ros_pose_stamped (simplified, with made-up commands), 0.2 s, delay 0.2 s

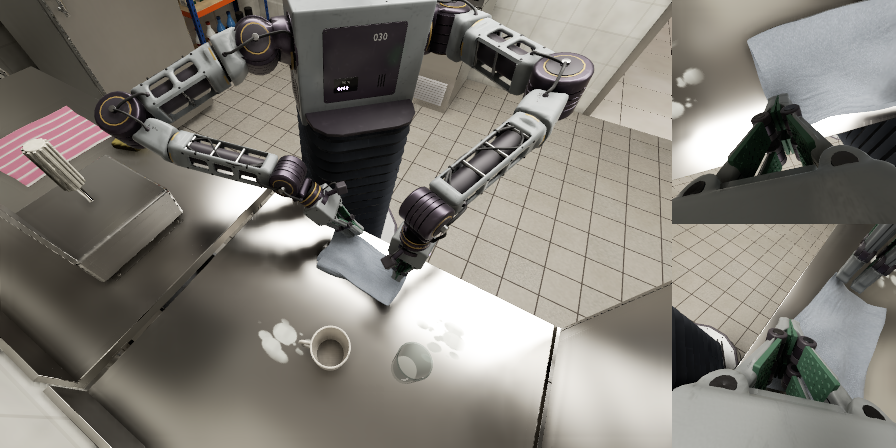R 430 -102 32, 34 62 -70, 88 -47 1, 0. L 575 -21 42, 0 0 -100, -75 -66 0, 0. Camera 847 -264 705, -55 15 -82, 24 97 2
right_pose: {position: {x: 0.4299, y: -0.1022, z: 0.0324}, orientation: {x: -0.789, y: -0.478, z: -0.333, w: 0.194}}
right_gripper: {position: 0.0000}
left_pose: {position: {x: 0.5753, y: -0.0213, z: 0.0423}, orientation: {x: 0.912, y: -0.410, z: 0.003, w: 0.001}}
left_gripper: {position: 0.0000}

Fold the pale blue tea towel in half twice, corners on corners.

right_pose: {position: {x: 0.4299, y: -0.1020, z: 0.0319}, orientation: {x: -0.790, y: -0.478, z: -0.332, w: 0.194}}
right_gripper: {position: 0.0001}
left_pose: {position: {x: 0.5757, y: -0.0217, z: 0.0379}, orientation: {x: 0.912, y: -0.410, z: 0.003, w: 0.001}}
